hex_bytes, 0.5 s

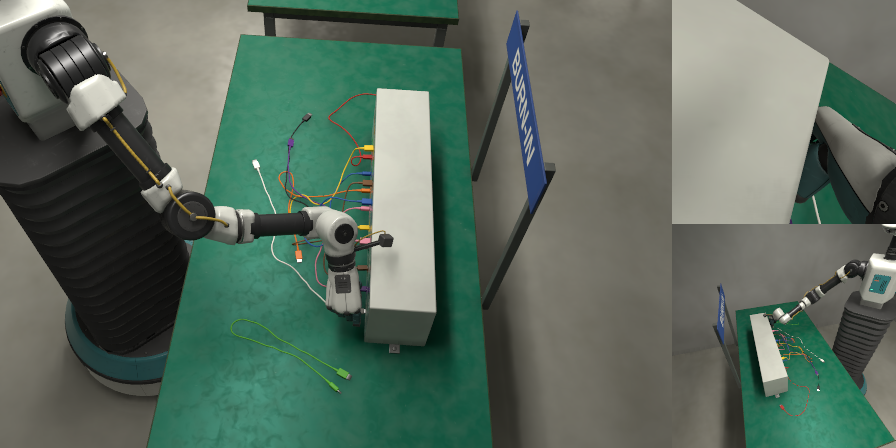R 89 1299 665, 21 98 4, -3 4 -100, 2, tips 19 33 108, 19 55 109, 6 45 63, -10 43 55, -22 42 51. Base. Camera 1344, 3 82 57, 100 -3 0

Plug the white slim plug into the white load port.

805802800800800800E088056D98937C995089B8007F381A8017F88158067FA80B800800800
